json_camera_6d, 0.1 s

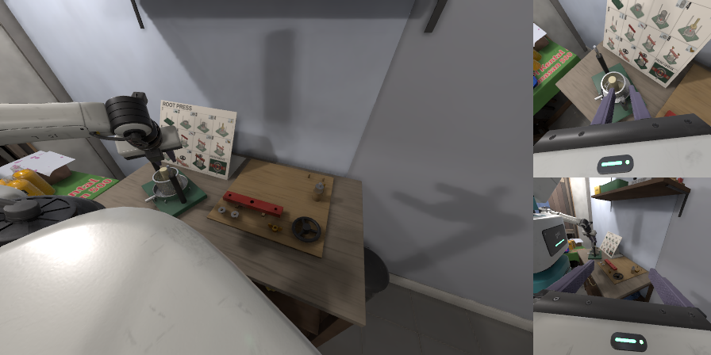R 424 148 48, -55 -40 73, 83 -32 46, 128. L -324 -58 571, -28 20 94, 90 -29 33, 32. Base. Head 43 41. Camera 552, 0 -75 -66
{"right": {"position": [0.424, 0.148, 0.048], "rotation": [-0.050, -0.862, -0.505, 0.831, -0.316, 0.457], "gripper": 0.128}, "left": {"position": [-0.324, -0.058, 0.571], "rotation": [-0.336, -0.936, 0.099, 0.899, -0.288, 0.330], "gripper": 0.032}, "base": [0.000, 0.000, 0.000], "head": [0.752, 0.721]}

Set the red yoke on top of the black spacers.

{"right": {"position": [0.424, 0.147, 0.048], "rotation": [-0.050, -0.862, -0.505, 0.831, -0.316, 0.457], "gripper": 0.128}, "left": {"position": [-0.292, -0.091, 0.547], "rotation": [-0.394, -0.910, 0.126, 0.875, -0.330, 0.355], "gripper": 0.064}, "base": [0.000, 0.000, 0.000], "head": [0.750, 0.721]}
